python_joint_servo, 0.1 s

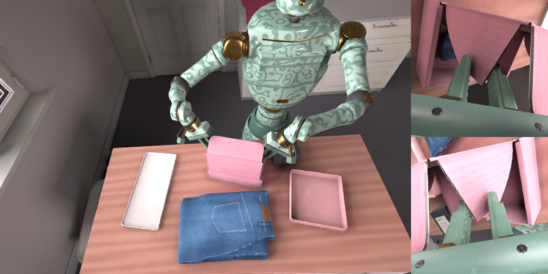R joints 24 58 1 107 -128 110 5, 460 -357 197, 25 50 -83, -26 -79 -55, 21. L joints 82 1 -73 71 -120 81 34, 512 -150 196, 0 -56 -83, -13 -82 55, 21. Torso joints 314. Base. Camera 1020 -289 1038, -58 -9 -81, -2 100 -9
right.servo_j([0.412, 1.011, 0.011, 1.868, -2.228, 1.916, 0.085])
right.gripper.move(0.021)
left.servo_j([1.423, 0.010, -1.282, 1.236, -2.097, 1.416, 0.591])
left.gripper.move(0.021)
torso.move(0.314)
base.move(0.000, 0.000, 0.000)

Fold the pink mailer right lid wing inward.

right.servo_j([0.260, 0.969, 0.144, 1.910, -2.181, 1.860, 0.059])
right.gripper.move(0.018)
left.servo_j([1.345, 0.070, -1.261, 1.352, -2.117, 1.343, 0.633])
left.gripper.move(0.018)
